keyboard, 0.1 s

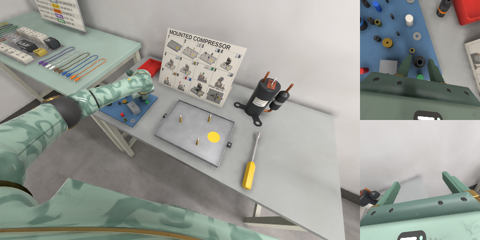R 638 313 136, 59 28 76, 78 6 -63, 110. L -210 558 550, -28 85 45, 85 -1 53, 42. Base. Head 14 55. Camera 604, 0 82 57, 100 0 0

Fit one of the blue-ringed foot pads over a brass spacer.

L> f5
